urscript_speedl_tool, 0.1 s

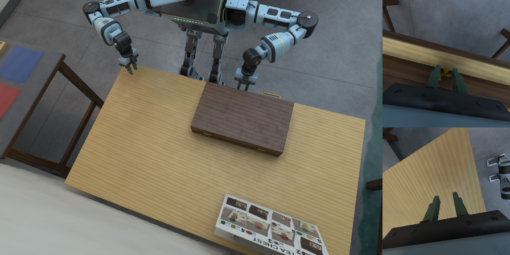R -469 1133 801, -6 98 -17, 48 18 86, 32. L 143 1188 657, -19 92 -34, 94 7 -34, 28. Base. Camera 1222, -11 93 35, 99 11 0

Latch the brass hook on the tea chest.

speedl(in_tool([0.000, 0.000, 0.000, 0.00, 0.00, 0.00]), a=5) # right
rq_move(181) # right
speedl(in_tool([0.003, -0.001, 0.030, 0.00, 0.00, 0.00]), a=5) # left
rq_move(197) # left
set_base([0.000, 0.000, 0.00])
